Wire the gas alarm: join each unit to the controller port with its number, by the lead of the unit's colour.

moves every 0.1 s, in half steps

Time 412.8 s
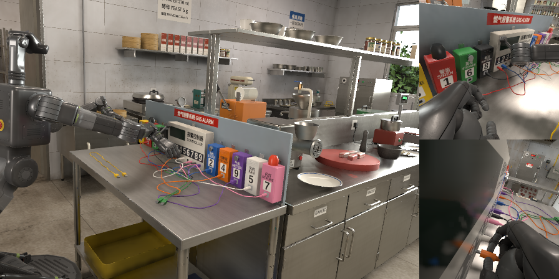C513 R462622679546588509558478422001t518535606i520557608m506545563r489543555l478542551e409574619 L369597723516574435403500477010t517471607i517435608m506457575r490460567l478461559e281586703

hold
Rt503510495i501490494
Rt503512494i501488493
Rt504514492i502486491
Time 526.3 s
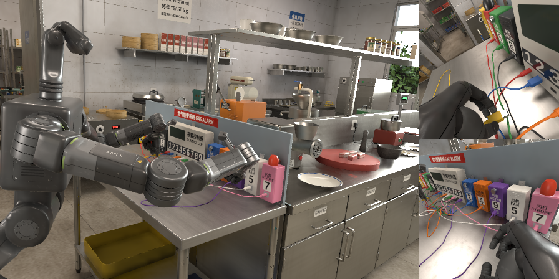C513 R513597535443574534552500586013t517527606i517567608m506543574r490540566l478539559e475568440 L434614670515598513563500422011t515467624i524441625m507440625r490457556l478458551e371594621

hold
hold
hold
hold
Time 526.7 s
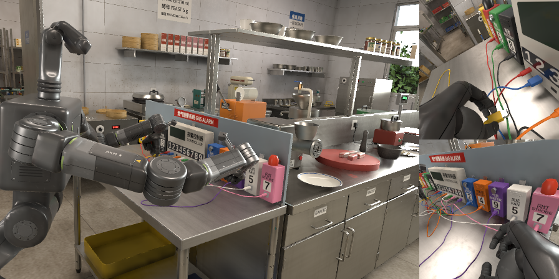C513 R513598536442574534552501586013t517527606i517567608m506543574r490540566l478539559e475568442 L434615670515598513563500422011t515467624i524441625m507440625r490457556l478458551e372594621

hold
hold
hold
hold
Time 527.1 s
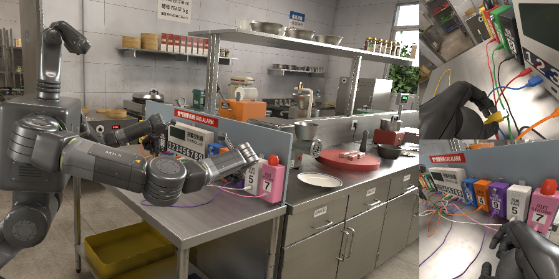C513 R513598535443574534552500586013t517527606i517567608m506543574r490540566l478539559e475568441 L434614669515598513563500422011t515467624i524441625m507440625r490457556l478458551e372594621

L514500511500498500500
L532504524500496500500
L551510539499494502500
L559514545500492503500
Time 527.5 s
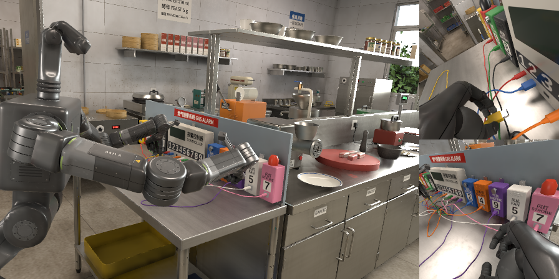C513 R513598535443574534552500586013t517527606i517567608m506543574r490540566l478539559e475568441 L439615674515598513564500423011t515467624i524441625m507440625r490457556l478458551e378593621

L555512543t502483495i499509497m499507497
L543506533500496500500t502481494i499510497m499508497
L524500518501498498500t503479493i498511496m499509496
hold
